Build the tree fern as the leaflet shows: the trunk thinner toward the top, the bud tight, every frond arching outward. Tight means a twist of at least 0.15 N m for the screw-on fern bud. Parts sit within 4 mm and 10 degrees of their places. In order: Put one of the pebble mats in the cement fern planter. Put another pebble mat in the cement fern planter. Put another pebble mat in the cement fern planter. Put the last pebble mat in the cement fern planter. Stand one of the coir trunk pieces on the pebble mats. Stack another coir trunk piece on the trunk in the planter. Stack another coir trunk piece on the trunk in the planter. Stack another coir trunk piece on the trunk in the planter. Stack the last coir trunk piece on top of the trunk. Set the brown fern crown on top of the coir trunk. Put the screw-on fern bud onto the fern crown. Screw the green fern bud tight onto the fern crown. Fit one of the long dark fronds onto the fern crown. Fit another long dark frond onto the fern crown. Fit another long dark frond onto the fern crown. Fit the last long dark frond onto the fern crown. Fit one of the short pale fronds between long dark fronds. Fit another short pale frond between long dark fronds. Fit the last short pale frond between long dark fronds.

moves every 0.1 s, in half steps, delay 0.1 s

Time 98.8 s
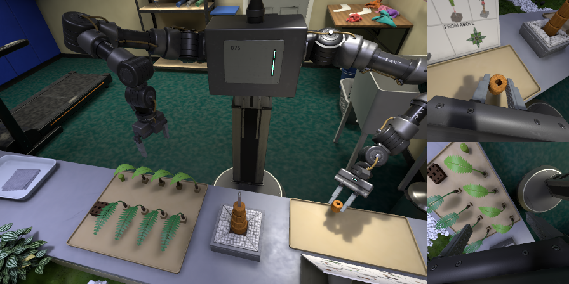C541 R431644416500600500554500584110e387548449 L587682371443565450434500575033e672596424

L395436495
L395436495
L395436493
L395434495e427474418
L397436495e416464415
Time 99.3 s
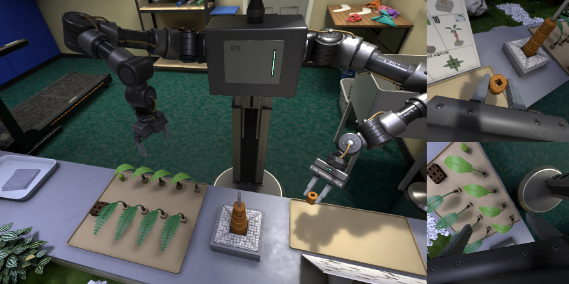C541 R431644416500600500554501584110e387548449 L562666370443565450434500575033e659594408

L397436495e404452414
L395434493e396444415
L395434495e383430420
L395434495e374420429
L395434495e367412442
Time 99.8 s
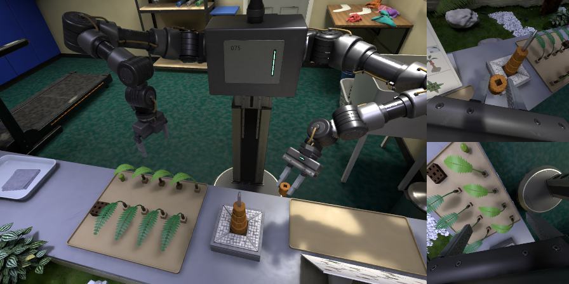C541 R431644416500600500554501584110e387548448 L539652369443565450435500576033e640583391

L397436495
L411444496
L431458497
L460474498
L482488500
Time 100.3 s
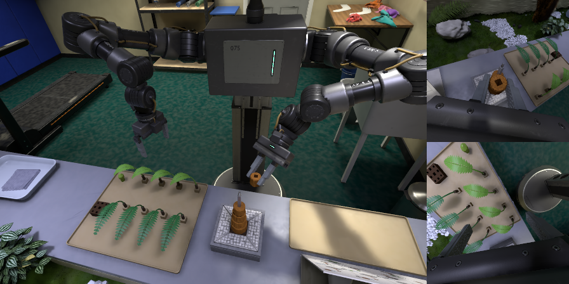C541 R431644416500600500554500584110e387548448 L515637368443565450434500576033e609564382

hold
hold
hold
L482500484
L462500468
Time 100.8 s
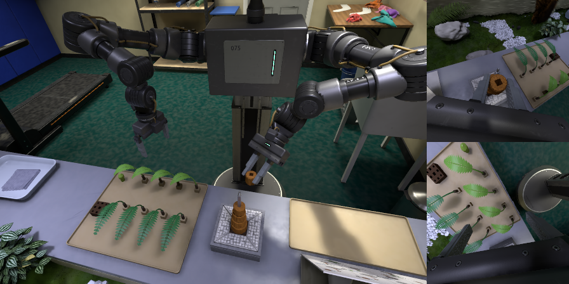C541 R431644416500600500554500584110e387548449 L514637367443565450434500575033e608564381

L451506459
L455512461500498500500e461508494
L471522475
L489530489
L500540500
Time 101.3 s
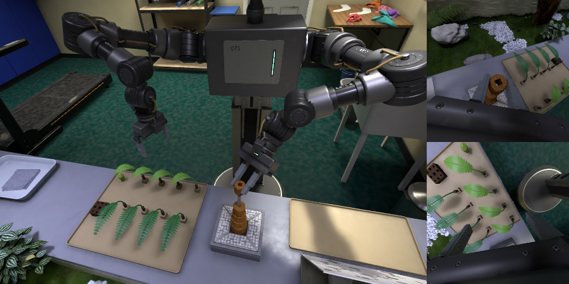C541 R431644416500600500554500584110e387548449 L504640359443566450434500575033e600568380

L504546502
L502560502
L498580498
L498562498
L500540500
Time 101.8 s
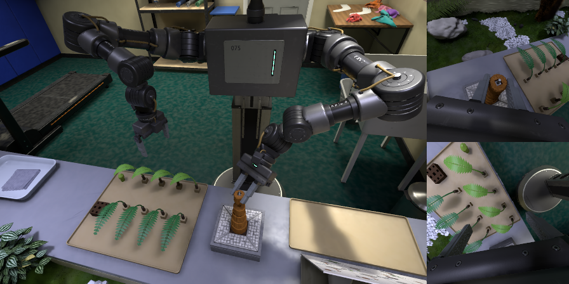C541 R431644416500600500554501584110e387548449 L504652359444566450434500575033e601578379

L500518500
hold
L500502500
hold
hold
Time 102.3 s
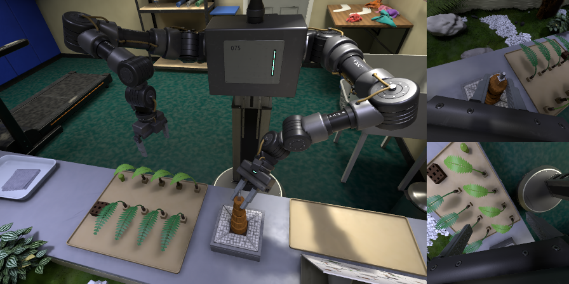C541 R431644416500600500554501584110e387548449 L504657359443565450434500575032e601582379

R481508492500496502460 L500502500500500500511
R458516483502494502500
R428526470502490504500
R411534461502486504500
R401538459503484506500
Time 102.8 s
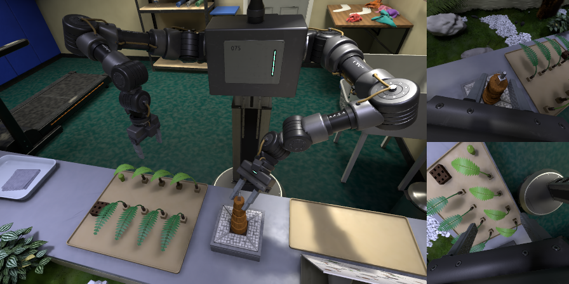C541 R422647412498600501549500587073e384553451 L504657359443565450434500575043e601583379

R399538459503484506500e485540506 L502498504
R399538459501484506500e488540501 L520488516
R401538459501484506500 L537474528
R401536457501484508500e499532488 L554450534e543448505
R401536457501484508500e502536482 L564438535502500498500
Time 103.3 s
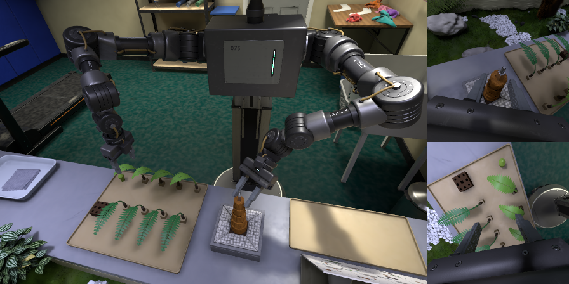C541 R397657402494600503537500593070e382561450 L509654363443565450434500575043e606578380

R399538457501484508500 L589448524507500493500
R399538457501484506500e509536473 L610470512511500489500
R403544458501484506500e514544464 L627488504512500485500
R413552459499486506500e516548464 L633494503512500485500
R430568467499488506500 L633496503514500484500
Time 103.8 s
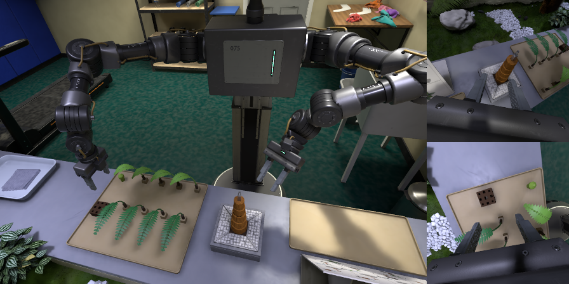C541 R373667392489599503524499597070e384571443 L533645367448572454434500575043e628565387

R449582475499492506500 L631498506514500484500
R472592485 L629496504512500485500e604484565
R487596493 L631496504512500485500e600486571
R498580498 L631496506515500486500e595486578
R502558500 L631496506515500486500e585494579
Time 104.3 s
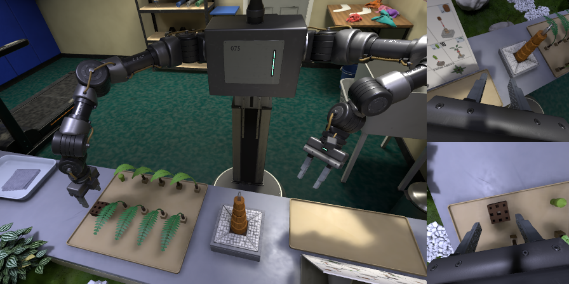C541 R364687388486599503520500598070e390586435 L565644368458582462434500575043e654562404

R502530500 L629496506512500485500e577496578
L625496504512500485500
L601498505511500489500
R500500498500498500500 L573498502509500491500e534520538
L540500502
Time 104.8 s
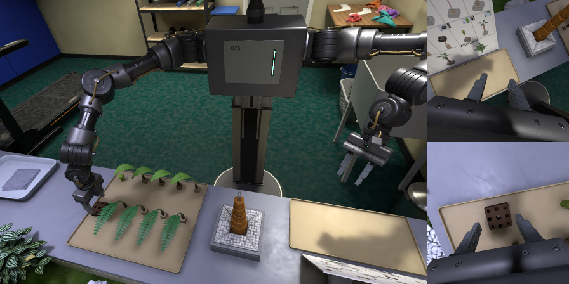C541 R364693388486599502520501598070e390589434 L593643370466589471434500575043e668564420

hold
hold
hold
hold
R502514502500502500500
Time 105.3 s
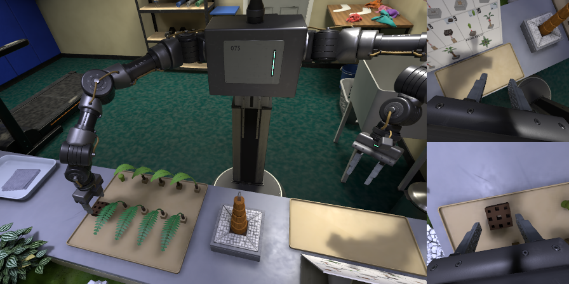C541 R364693387486599502519500598070e390589434 L596643370468591472434500575043e669565421

R500528504
R500542504
R498546502
R500542500
R500530500
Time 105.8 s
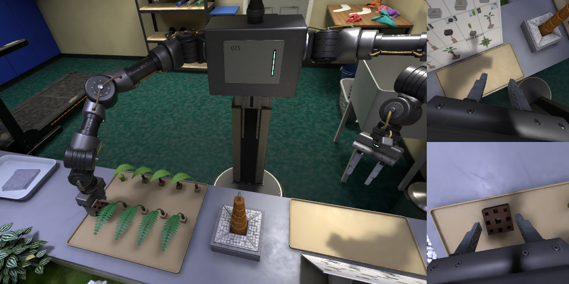C541 R364701388486599503520500598070e393596432 L596643370468591472434500575043e669565421

R502516500
hold
hold
hold
hold
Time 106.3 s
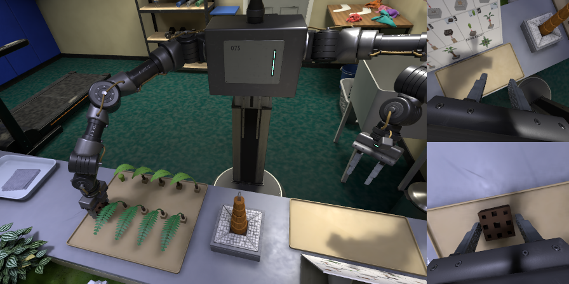C541 R364704388486599502520500598070e394597432 L596643370468591472434500575043e669565420

R500500500500500500460
R500500500500500500460
R500500500500500500460
R500498500500500500490
R500496500500500500490
R498476500500500500490
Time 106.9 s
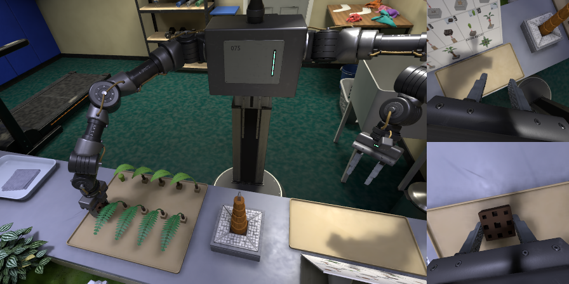C541 R364704388486599502520500598058e394597432 L596643370468591472434500575043e669565420

R498450500
R500418500
R504396500
R516388498
R532390495
